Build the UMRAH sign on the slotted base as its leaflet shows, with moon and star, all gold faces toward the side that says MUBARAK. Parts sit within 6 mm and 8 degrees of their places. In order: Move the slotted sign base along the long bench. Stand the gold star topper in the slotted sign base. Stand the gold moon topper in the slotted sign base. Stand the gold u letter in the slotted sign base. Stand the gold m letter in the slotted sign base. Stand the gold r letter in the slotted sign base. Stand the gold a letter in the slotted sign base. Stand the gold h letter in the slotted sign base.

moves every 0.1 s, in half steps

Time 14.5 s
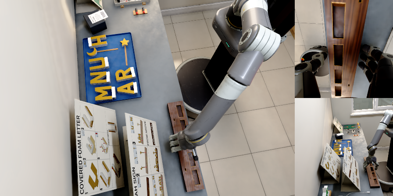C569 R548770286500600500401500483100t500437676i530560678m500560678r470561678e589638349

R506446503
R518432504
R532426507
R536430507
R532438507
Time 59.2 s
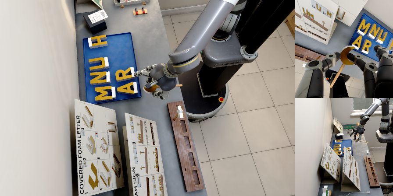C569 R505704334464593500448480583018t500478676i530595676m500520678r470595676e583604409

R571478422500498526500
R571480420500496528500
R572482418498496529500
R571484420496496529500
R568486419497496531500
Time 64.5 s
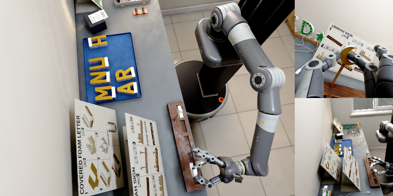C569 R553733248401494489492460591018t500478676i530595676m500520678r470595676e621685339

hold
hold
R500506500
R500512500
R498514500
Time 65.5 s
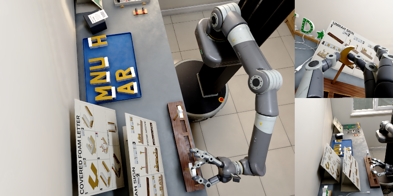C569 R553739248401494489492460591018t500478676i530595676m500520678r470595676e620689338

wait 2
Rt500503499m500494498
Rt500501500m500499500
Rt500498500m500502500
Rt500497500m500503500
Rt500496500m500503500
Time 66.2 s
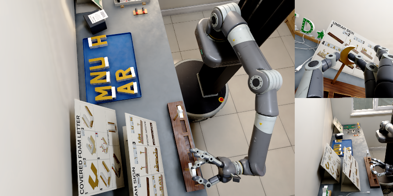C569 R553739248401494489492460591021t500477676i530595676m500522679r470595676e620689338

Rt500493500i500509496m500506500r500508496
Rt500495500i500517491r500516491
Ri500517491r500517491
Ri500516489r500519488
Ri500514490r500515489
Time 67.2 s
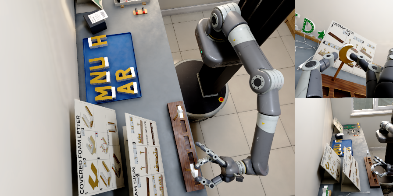C569 R556739248401494489492460591034t500471676i530624657m500528678r470624657e623689339

R548496507
R543494506
R531494505
R519496503
hold
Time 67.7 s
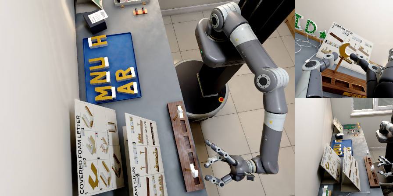C569 R568738250401494489492460591034t500471676i530624657m500528678r470625657e628690341

hold
hold
R500500500
R502498502t500503500m500497500
R504486501t500503499i500499501r500499501
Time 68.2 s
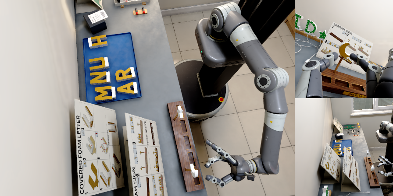C569 R568737250401494489492460591032t500472676i530624657m500527678r470625657e628690341

R505470503500500498500t500506498i500494505m500493498r500496503
R503450508499502492500t500501500i500501500m500499500r500499500
R496432513500502488500t500503500i500499501m500496499r500499500
R476424526502504484500t500498501i500503497m500503501r500503497
R453426539503506479500t500502500i500500501m500497500r500501500
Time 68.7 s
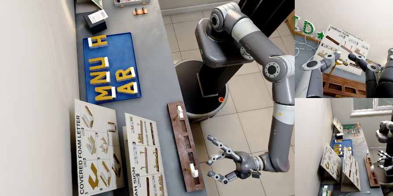C569 R566723253401502490490460591025t500475675i530623658m500523677r470623658e627671344

R433440553504508475500t500499500i500502498m500501501r500502499e446376531
R420458561506510473500
R415474564510512470500
R415486568511512468500
R418494569511514468500
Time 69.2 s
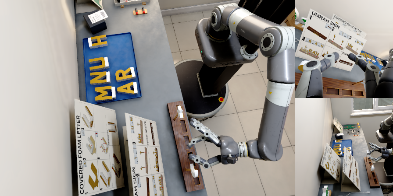C569 R543714272405531501487456589026t500474675i530625657m500523678r470625657e610642354

R418498569511516466500
R420504569509518466500
R422506571507518465500
R422510573505516465500
R421512577500514464500
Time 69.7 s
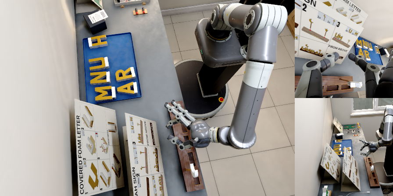C569 R521716292421559517486455588026t500474675i530625656m500523678r470625657e591628364

R423514579495514464500
R425514578489512465500
R425518580486510464500
R425518580484508464500
R426520582483506466500
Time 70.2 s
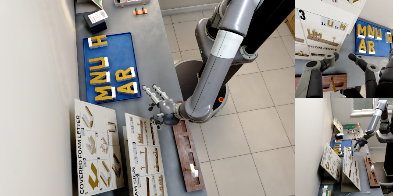C569 R503721312443581516483469593027t500474675i530625656m500523678r470625657e574617381

R428522584483504466500
R428522584483504468500
R428522582485502470500
R428524582490502471500
R430526584492502473500
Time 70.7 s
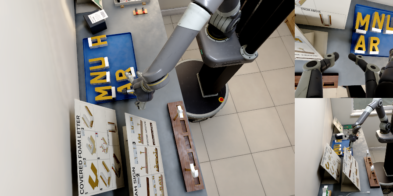C569 R484728335470595505479488597027t500474675i530625656m500523678r470625657e560614396

R430528584492504477500
R430526584495504481500
R432526583498502486500
R432528581499500492500e450518530
R432530581e454518529
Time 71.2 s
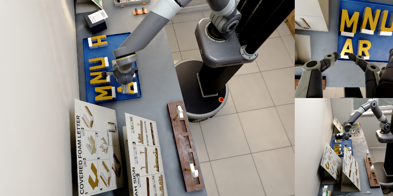C569 R465736358485599502480495598027t500474675i530625656m500523678r470625657e545618405

R432528581e458518527
R432528581e460520526
R432528581e458524527
R429528580
R429528580
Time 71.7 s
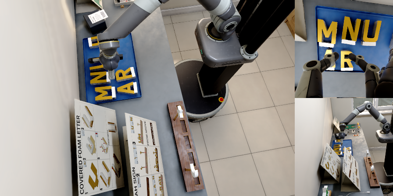C569 R443745382486599502480495598027t500474675i530625656m500523678r470625657e533625413

R431530577
R429530578
R427530576
R426530574
R430532569
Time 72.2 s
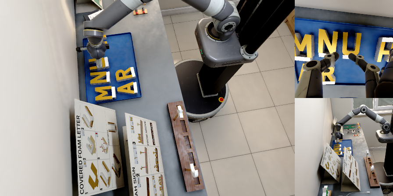C569 R423753404486599502480495598027t500474675i530625656m500523678r470625657e519637421

R433532563
R443530551
R453528540
R469524525
R484520515
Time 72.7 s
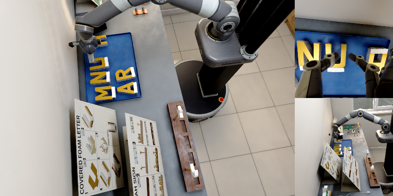C569 R411761415486599502480495598027t500474675i530625656m500523678r470625657e510650426

R493512505
R498504500
hold
hold
R502504498
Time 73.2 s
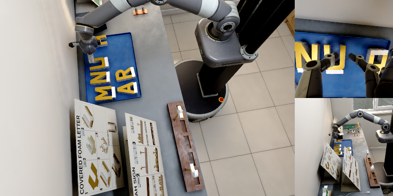C569 R410762415485599502480495598027t500474675i530625656m500523678r470625657e509651426

R502510498
R501514496e496506503
R501514496e496506503
R502514498e496506501
R502514498502502500500e498506498
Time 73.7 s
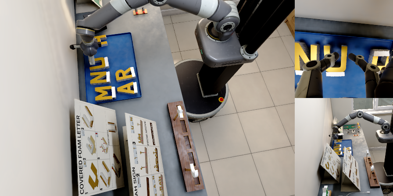C569 R411766414485599502480495598027t500474675i530625656m500523678r470625657e508653426

R500514500e500506498
R500512498
R500512500
R500514500
R500514502
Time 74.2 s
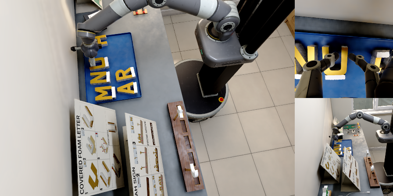C569 R411770414486599503481494598027t500474675i530625656m500523678r470625657e507655426

R500512502
R501508504
R500506502
hold
R500500500
Rt500503500m500496500
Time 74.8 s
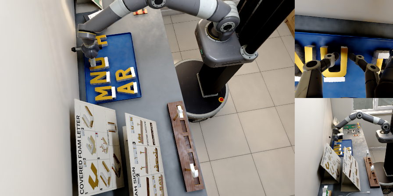C569 R411772415485599503481494598027t500474675i530625656m500523678r470625657e506656426

Rt500504500m500495500
hold
Rt500504500m500495500
Rt500504500m500495500
Rm500495500
Rt500501500i500498502m500497499r500499501
Ri500496504m500497498r500497503
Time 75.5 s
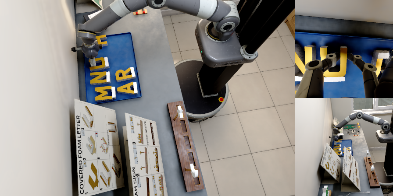C569 R411772415485599503481494598016t500478676i530625656m500517679r470625657e507656426

Rt500501499i500494505r500496504
Rt500503499i500493506m500496498r500495504
Ri500494505m500496499
Ri500494504r500498501
hold
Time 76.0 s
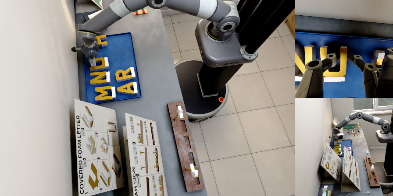C569 R411772415485599503481494598016t500479676i530616664m500517678r470615665e507656426

R500498500
R500492500
R500486500
R500474500
R500464500
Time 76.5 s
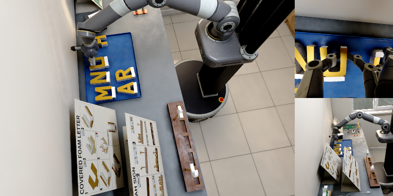C569 R411769415485599503481494598016t500479676i530613665m500517678r470613667e507654426

R502450500
R506442501
R509444503
R509452503
R504462501
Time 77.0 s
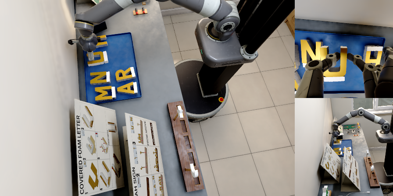C569 R412754415485599503481494598016t500479676i530613665m500517678r470613667e512646426

R504472499
R502484500
hold
hold
R499488496498500500500t500503499i500499501m500494498r500505496
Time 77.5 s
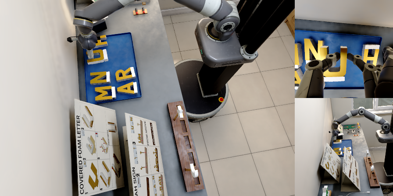C569 R413751415485599503481494598016t500479676i530613665m500517678r470613667e513644426

R500472490498500502500t500505498i500496503m500491497r500503498
R500458474495498507500t500506498i500493504r500499500
R501452453492496511500i500492505m500491497r500498502
R502448433488494514500i500492505r500496503
R503448417484492515500i500493504r500492505
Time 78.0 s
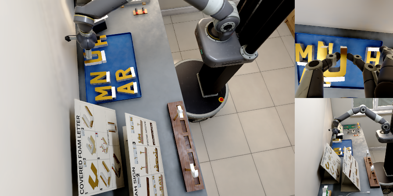C569 R412739405478597496478499598014t500479675i530605670m500517678r470611668e519637425

R506450408484492517500i500492504r500494504e530466499
R509454403484492517500i500492504r500497502
R513456403484492515500r500497501
R515458403484490515500
R515460403484490515500
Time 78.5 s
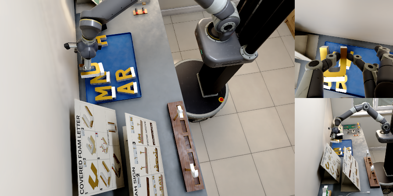C569 R414728381466592482471508595014t500479675i530596675m500517678r470604672e526628423

R519462402484492515500i500499501r500495502
R524464403486492514500r500494503
R526462403486492514500
R530464404484492513500r500495502
R530464404484492513500
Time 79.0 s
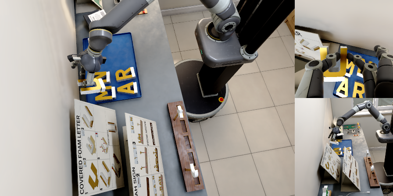C569 R420717353456583466462516591014t500479675i530595676m500517678r470597675e533623419

R532464406484492513500
R538464405484492513500
R541464409484492513500e515488492
R543464408484492513500e515490492
R545464410483494511500
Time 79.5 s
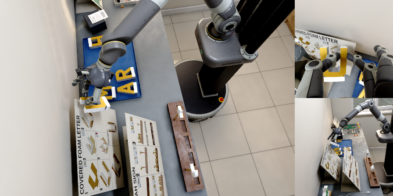C569 R431706324449570450452525584014t500479675i530595676m500517678r470595676e538620415

R549466410483494511500
R551464411483494511500
R552464415483494511500
R554466417483494511500
R560468418483496509500
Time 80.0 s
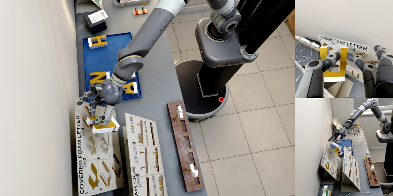C569 R445696299446556437444532577014t500479675i530595676m500517678r470595676e545617408

R563466420483496509500
R565464421483496511500
R567468425483498511500
R572468426483498509500
R576468428483500507500
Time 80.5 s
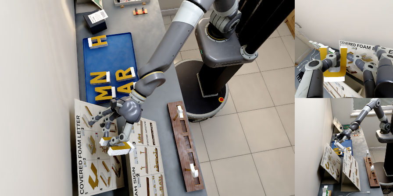C569 R464686277444541428439539569014t500479675i530595676m500517678r470595676e555615398

R577470432483500509500e556496455
R580470431483500509500e556498457
R583472435483502509500e553500462
R586476442485506506500
R591482444485506506500
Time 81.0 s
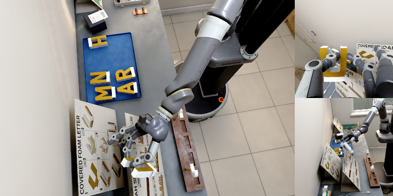C569 R486678258440525424437545564014t500479675i530595676m500517678r470595676e570614387

R597486447485508508500
R596490453487510508500
R603498456489512506500
R603504462491514505500
R607516470495516507500
